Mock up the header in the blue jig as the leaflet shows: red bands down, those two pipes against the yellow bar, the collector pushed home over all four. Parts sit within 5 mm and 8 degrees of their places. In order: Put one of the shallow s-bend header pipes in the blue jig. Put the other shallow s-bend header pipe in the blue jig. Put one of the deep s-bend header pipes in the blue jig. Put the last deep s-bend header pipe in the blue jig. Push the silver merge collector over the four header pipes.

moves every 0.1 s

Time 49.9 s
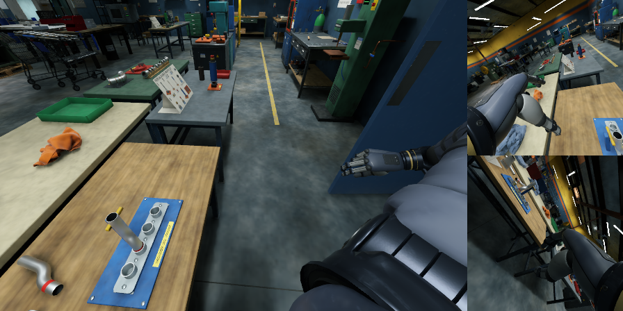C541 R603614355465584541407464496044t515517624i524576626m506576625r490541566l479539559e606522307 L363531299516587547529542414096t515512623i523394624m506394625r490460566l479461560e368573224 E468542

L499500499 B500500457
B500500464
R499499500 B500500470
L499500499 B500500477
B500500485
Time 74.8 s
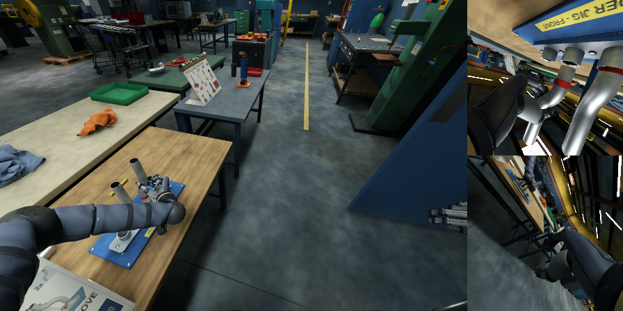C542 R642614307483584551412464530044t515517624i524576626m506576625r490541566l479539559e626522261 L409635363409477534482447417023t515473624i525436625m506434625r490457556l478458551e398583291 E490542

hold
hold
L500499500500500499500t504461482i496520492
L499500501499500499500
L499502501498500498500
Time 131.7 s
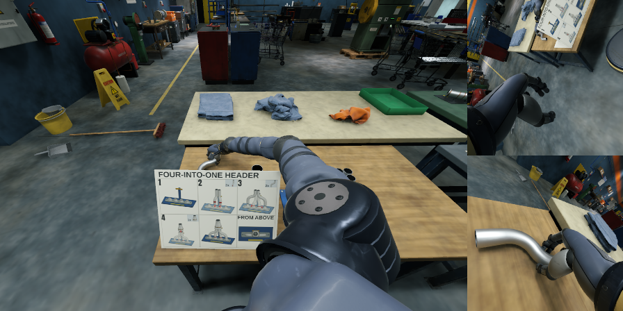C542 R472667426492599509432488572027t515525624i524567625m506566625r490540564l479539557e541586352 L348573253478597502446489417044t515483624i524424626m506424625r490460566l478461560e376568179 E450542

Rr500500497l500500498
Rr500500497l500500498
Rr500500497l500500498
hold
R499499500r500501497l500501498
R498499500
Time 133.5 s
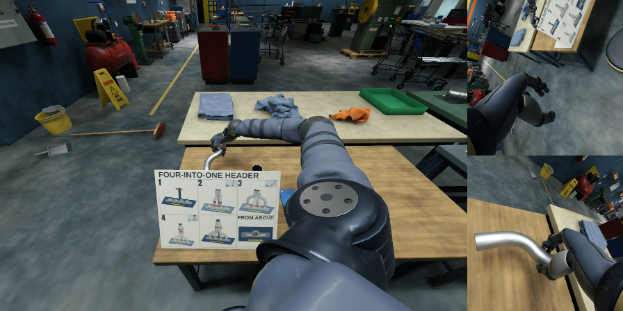C542 R484644417506600507423500564026t515526624i524567626m506567625r490543556l478541551e559569353 L348574253478597502446489417044t515483624i524424626m506424625r490460566l478461560e376568179 E450542

R533480473499487487500t505539483
R531479475499487487500
R529479477499486488500
R528480478500485488500
R530483479500486488500
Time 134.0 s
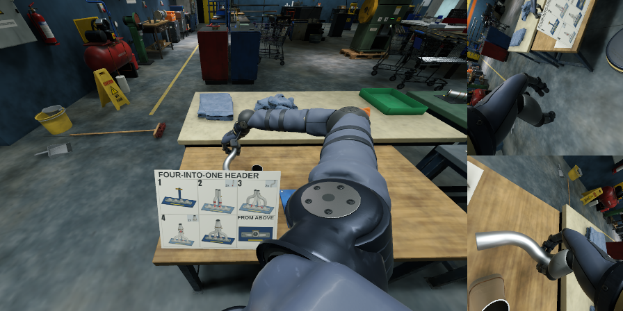C542 R501633404527596512411519542026t515526624i523567626m507566625r490543556l478541551e573560347 L348574253478597502446489417044t515483624i524424626m506424625r490460566l478461560e376568179 E450542

R531485480500486488500
R532487481500486488500
R533489481500486488500
R534492481500487487500
R535495481499488487500
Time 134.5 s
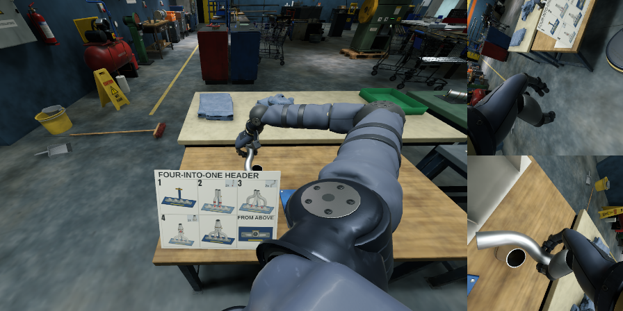C542 R520626394544587522410540520026t515526624i523567626m507566625r490543556l478541551e584553339 L348574253478597502446489417044t515483624i524424626m506424625r490460566l478461560e376568179 E450542

R537497480498488487500
R538498479498488486500
R538498479499488486500e516490483
R537499478498489486500
R536499478498490486500
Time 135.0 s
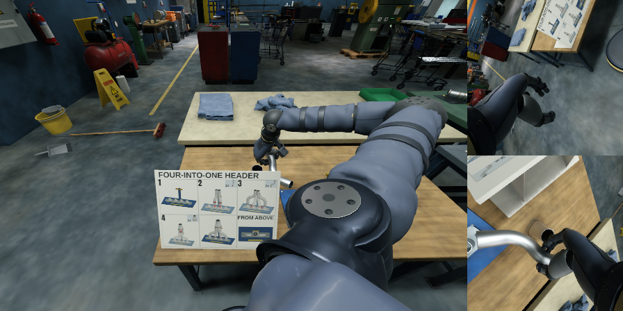C542 R541625383558575532422562499026t516526624i523567626m507566625r490543556l478541551e593546330 L348574253478597502446489417044t515483624i524424626m506424625r490460566l478461560e376568179 E450542

R536500477497490485500
R535500476497489485500
R533500475497490486500
R532500475496490486500
R531500475496490485500
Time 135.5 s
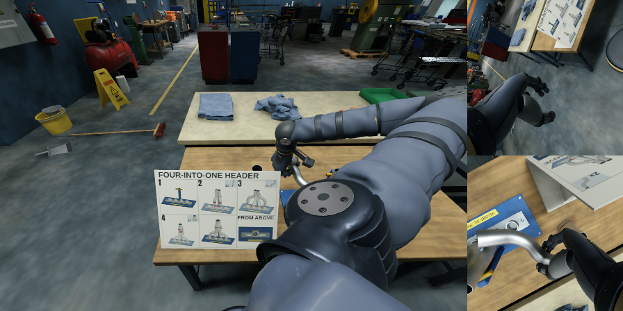C542 R560625370569559542443580481026t516526624i523567626m507566625r490543556l478541551e597538322 L348574253478597502446489417044t515483624i524424626m506424625r490460566l478461560e376568179 E450542

R528500475496490485500e503490491
R526500475495490486500e502492492
R523500477495490486500
R519501479495490486500
R515501481496490486500
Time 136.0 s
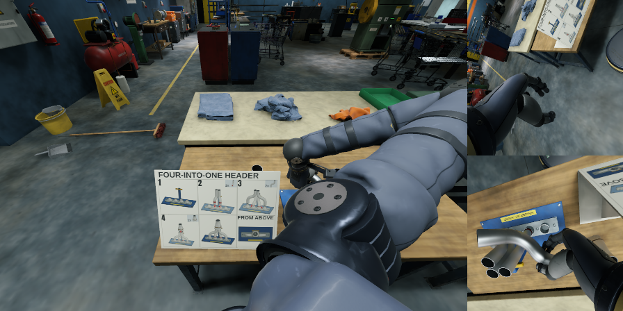C541 R573625359574545551469589467026t516526624i523567626m507566625r490543556l478541551e598532318 L348574253478597502446489417044t515483624i524424626m506424625r490460566l478461560e376568179 E450542

R511501484496489487500
R508502487496488487500
R506502490496488487500
R503502493496488487500
R502502495497488487500
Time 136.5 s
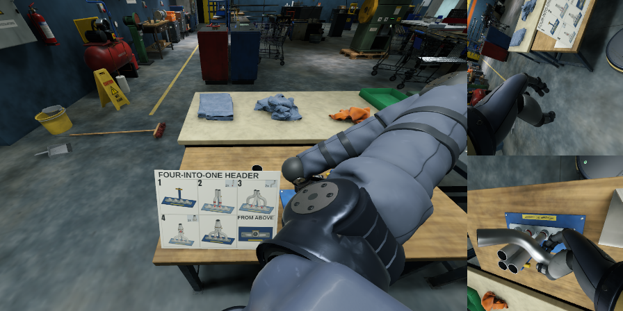C542 R578625352569530566504590456026t516526624i523567626m507566625r490543556l478541551e594533324 L348574253478597502446489417044t515483624i524424626m506424625r490460566l478461560e376568179 E450542

R501503496498488487500
R501503496498488487500
R500503497498487488500
R500504498498487488500
R500504498499488488500
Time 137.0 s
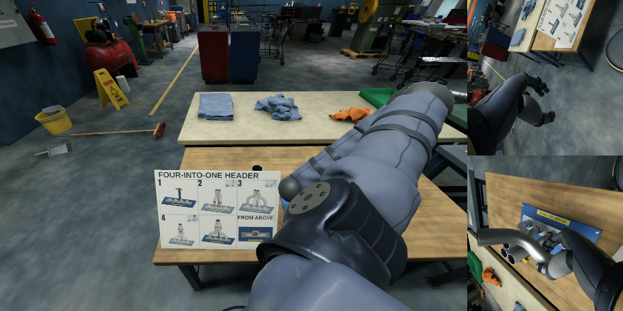C542 R578627351557517580535583457026t516526624i523567626m507566625r490543556l478541551e590541332 L348574253478597502446489417044t515483624i524424626m506424625r490460566l478461560e376568179 E450542

R500503499499489489500
R500502499499489490500
R500502499499491491500
R499502499499492493500
R500501500500494494500
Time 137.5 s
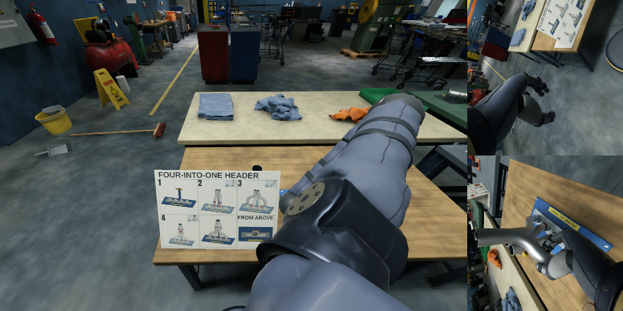C542 R577628351543510590557575465026t516526624i523567626m507566625r490543556l478541551e586548337 L348574253478597502446489417044t515483624i524424626m506424625r490460566l478461560e376568179 E450542

R500500500500496495500
hold
R500500499
hold
hold
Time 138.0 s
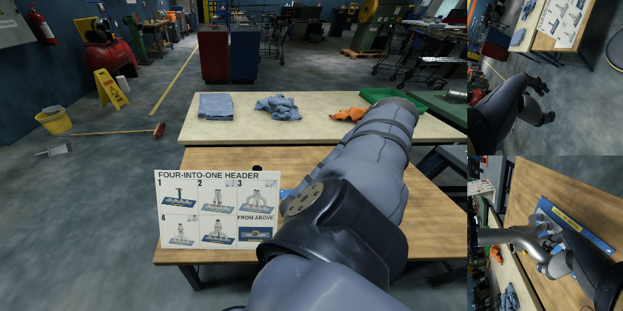C542 R577629351540509591561572467026t516526624i523567626m507566625r490543556l478541551e586550337 L348574253478597502446489417044t515483624i524424626m506424625r490460566l478461560e376568179 E450542

hold
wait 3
R502506500500501499500
R504512501500502498500
R504514501500502498500
R503512501500502498500
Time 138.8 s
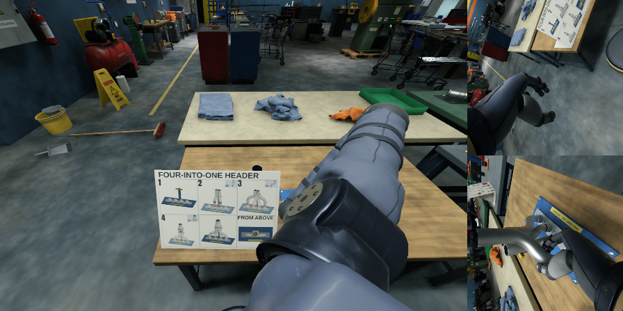C542 R579634351542507590562571465026t516526624i523567626m507566625r490543556l478541551e584554339 L348574253478597502446489417044t515483624i524424626m506424625r490460566l478461560e376568179 E450542

R502509500
R501507499500501499500
hold
R500501500
hold
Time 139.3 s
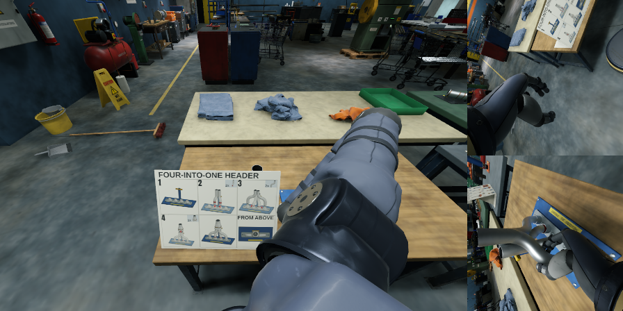C542 R579637351543507590562570465026t516526624i523567626m507566625r490543556l478541551e583557340 L348574253478597502446489417044t515483624i524424626m506424625r490460566l478461560e376568179 E450542

R500499500
hold
R499500500499500500500
R499501500499501500500
R499502500t503538483i499478492
R500504500
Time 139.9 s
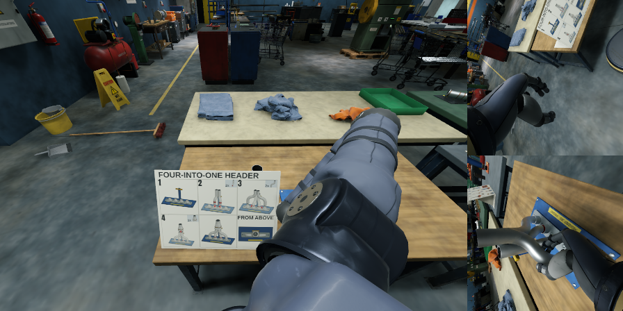C542 R579637351544508589561570464026t515526624i524567626m507567625r490543556l478541551e583558340 L348574253478597502446489417044t515483624i524424626m506424625r490460566l478461560e376568179 E450542

R500504499
R500504499i497480493m498481492
R500505499500499500500
R500507499
R500500500500500500500
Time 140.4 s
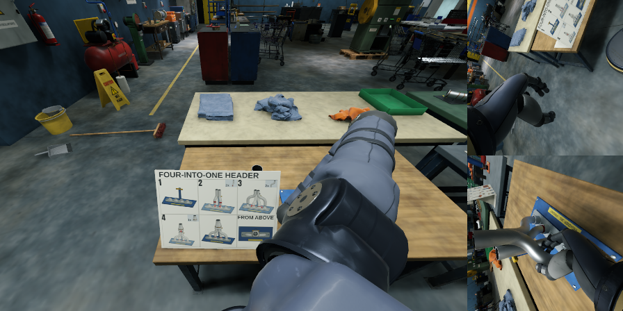C541 R580639352544506590562570465026t516525624i525566625m507566625r490543556l478541551e583559341 L348574253478597502446490417044t515483624i524424626m506424625r490460566l478461560e376568180 E450542

R498499500499500501500
hold
hold
hold
hold
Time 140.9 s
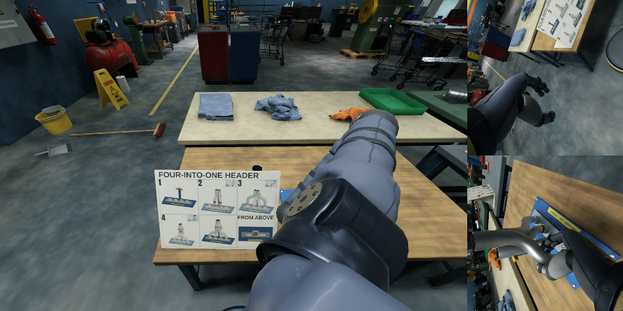C541 R579638351544507590562570464026t515525624i525566625m507566625r490543556l478541551e583559340 L348574253478597502446489417044t515483624i524424626m506424625r490460566l478461560e376568180 E450542

R499498499t505539482
R499496499
R500494500
R501494500
hold
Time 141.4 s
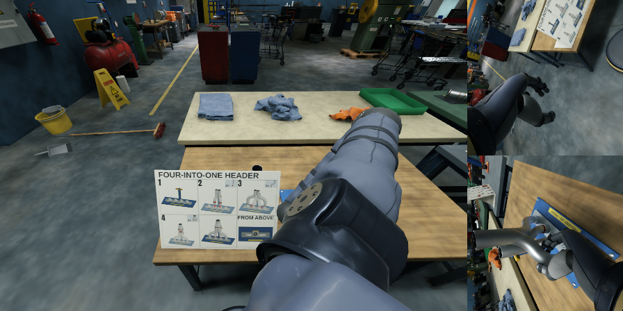C542 R579636351544508590562570464026t515526624i525567626m507567625r490543556l478541551e583557340 L348574253478597502446489417044t515483624i524424626m506424625r490460566l478461560e376568179 E450542

hold
hold
hold
R500500500500499502500
R501501501500499505500
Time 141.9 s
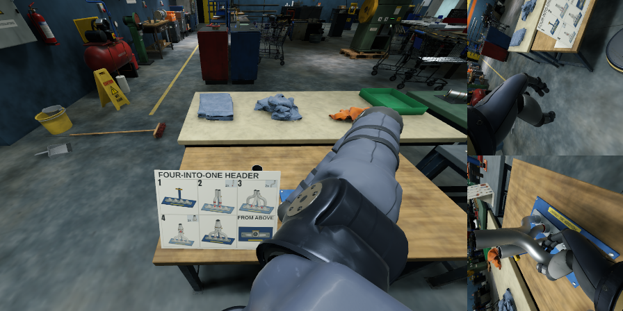C542 R579637351543509590560572465026t515526624i525567626m507567625r490543556l478541551e584556339 L348574253478597502446489417044t515483624i524424626m506424625r490460566l478461560e376568179 E450542

R501502500t506538483m498480491
R500502500
R500503500
R500504500
R500505499i497478492m499482491
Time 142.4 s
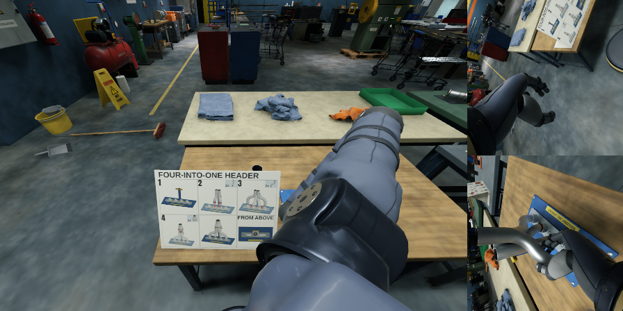C542 R579639351543509590559573465026t517526624i525568626m506566625r490543556l478541551e584556339 L348574253478597502446489417044t515483624i524424626m506424625r490460566l478461560e376568179 E450542

R500505499500499500500
R500506500499497500500
R500507501499495500500
R500507501500494501500t500539483i496479493m500484493
R499508502500494501500
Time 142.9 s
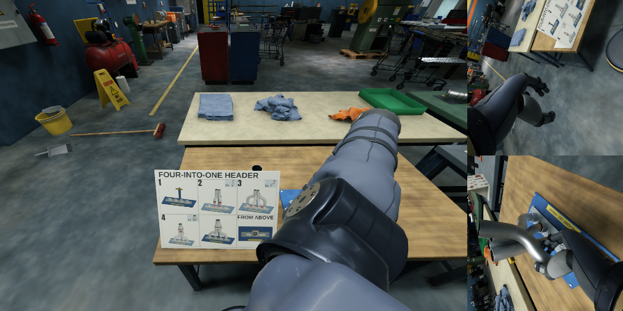C541 R580641352536508593561573469025t522525624i526567626m506565624r490543556l478541551e583558340 L348574253478597502446490417044t515483624i524424626m506424625r490460566l478461560e376568180 E450542

R499500501499501500500t497539483
hold
R498499502
Rt497538483
R499501500500500500500
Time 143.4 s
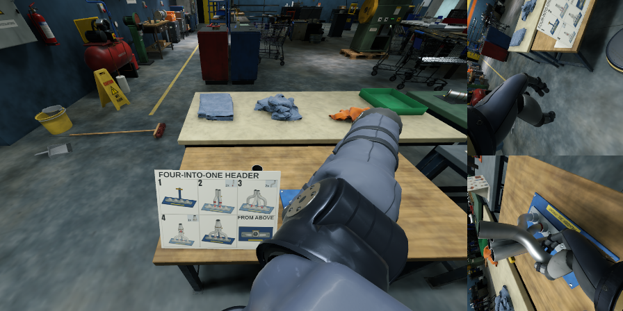C541 R580640352538509592561573468025t520526624i525567626m506565624r490543556l478541551e584557340 L348574253478597502446489417044t515483624i524424626m506424625r490460566l478461560e376568180 E450542

hold
R499499501t496538483
R499495501
R499491500
R501489499
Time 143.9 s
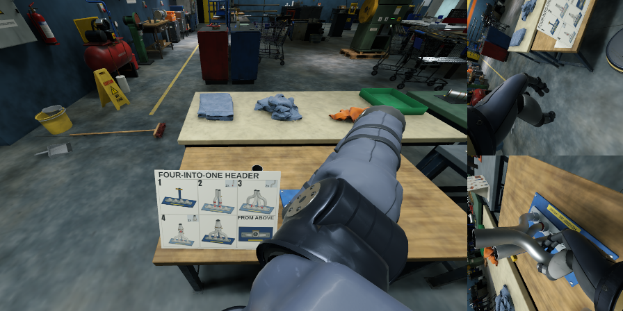C542 R580638351538510592560573467025t514527623i525567626m506568625r490543556l478541551e584555339 L348574253478597502446489417044t515483624i524424626m506424625r490460566l478461560e376568179 E450542

R501490500t502537484m499481492
hold
R500498500
hold
hold
Rt506536484m500479491
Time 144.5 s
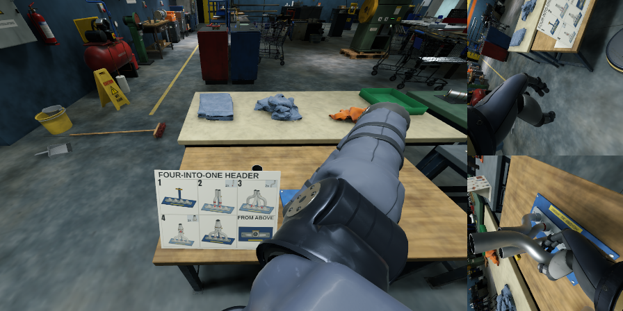C542 R580636352538509592560573467025t512527623i525566626m505568625r490543556l478541551e585553339 L348574253478597502446489417044t515483624i524424626m506424625r490460566l478461560e376568179 E450542

hold
hold
R501500499
hold
R500499499
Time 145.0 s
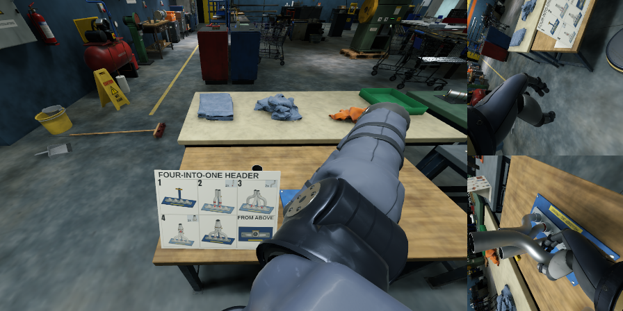C542 R580636351538509592560573467025t514527623i525566626m507568625r490543556l478541551e585553339 L348574253478597502446489417044t515483624i524424626m506424625r490460566l478461560e376568179 E450542

hold
Rt506537484i496479492
R499498500500501501500
R498497500499503503500
R498497500499504503500
R498498501499503503500
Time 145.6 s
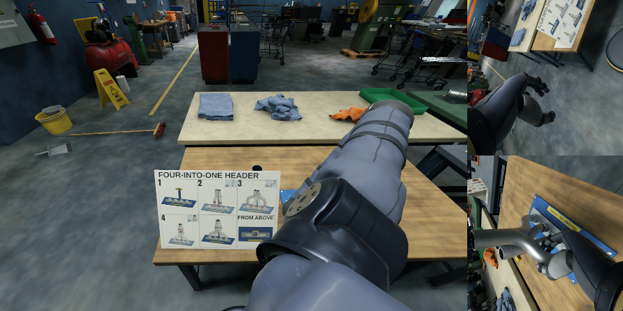C542 R580635351541511590557574465025t515527624i525566626m507568625r490543556l478541551e585551338 L348574253478597502446489417044t515483624i524424626m506424625r490460566l478461560e376568179 E450542

R499500501499503503500
R499503500499502502500
R499503500499501501500
Rt506537484
hold
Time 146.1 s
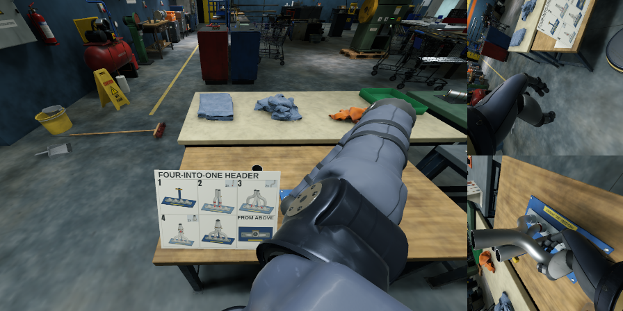C542 R579636352544514589553576462025t515527624i525566626m507567625r490543556l478541551e585551338 L348574253478597502446489417044t515483624i524424626m506424625r490460566l478461560e376568179 E450542

hold
hold
R500501499499500499500
R499502499498500498500
R499503499
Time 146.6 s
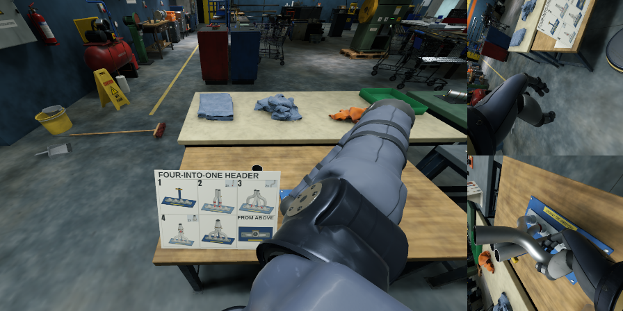C542 R579637351544515589553575461025t517527624i525567626m507567625r490543556l478541551e585551338 L348574253478597502446489417044t515483624i524424626m506424625r490460566l478461560e376568179 E450542

R500504500
R500505500
R500505499
R500505499499499500500
R500505499499498500500
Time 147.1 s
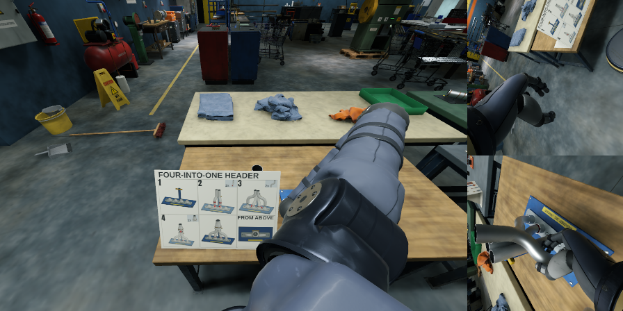C542 R579640351543515589554574461025t519526624i526566626m507566625r490543556l478541551e584554339 L348574253478597502446489417044t515483624i524424626m506424625r490460566l478461560e376568179 E450542

R500506500500497500500
R499507500500495500500t500538483i495478491m498483492
R498508500499494501500
R498499501500502500500
R497497501t496538483i498479492m500486493
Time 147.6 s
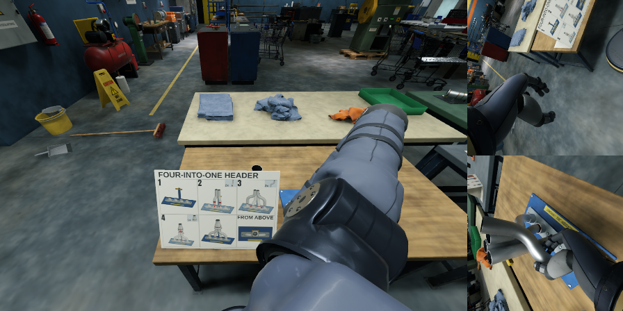C541 R580641352540515590556574463024t522526624i522566625m505564624r490543556l478541551e584554339 L348574253478597502446490417044t515483624i524424626m506424625r490460566l478461560e376568180 E450542

hold
Rt496537484i498478492m500485493
hold
hold
R500496500
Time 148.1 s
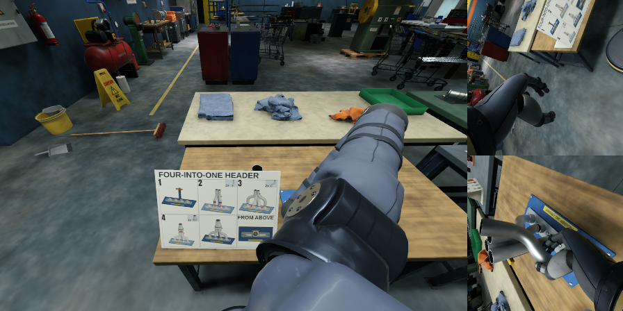C541 R580640352542514590556574462024t520527624i522566625m505565624r490543556l478541551e584554339 L348574253478597502446489417044t515483624i524424626m506424625r490460566l478461560e376568180 E450542

R500492500t495537484
R500490500
R500491500
R500494500t501536485m500480492
hold
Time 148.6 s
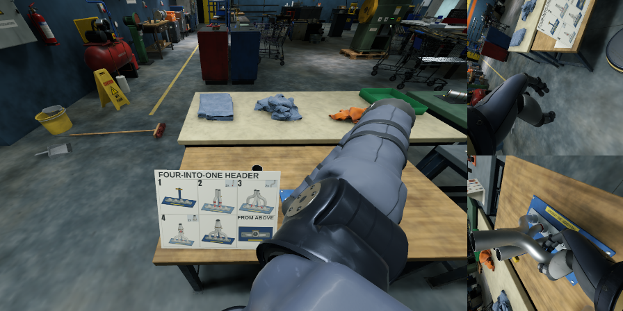C541 R580637352542515590556574462024t512527623i522566625m505568625r490543556l478541551e585551338 L348574253478597502446489417044t515483624i524424626m506424625r490460566l478461560e376568180 E450542

hold
hold
Rt504536485
R499500500499502502500
R498501500499504503500
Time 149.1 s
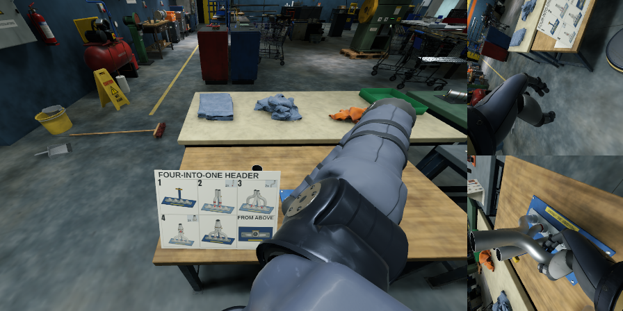C542 R580637352543516589554574461024t512527623i522565625m505568625r490543556l478541551e585550338 L348574253478597502446489417044t515483624i524424626m506424625r490460566l478461560e376568179 E450542

R498502500499503502500
R499503500
R500503500
R501504500
R500505499
